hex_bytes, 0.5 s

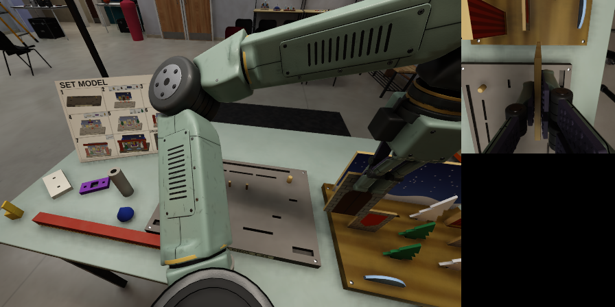R 248 254 196, 2 100 1, -19 1 -98, 5. Base. Camera 468, 0 69 73, 100 0 0

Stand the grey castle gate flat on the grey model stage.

3504F2931800800800FFC800800800
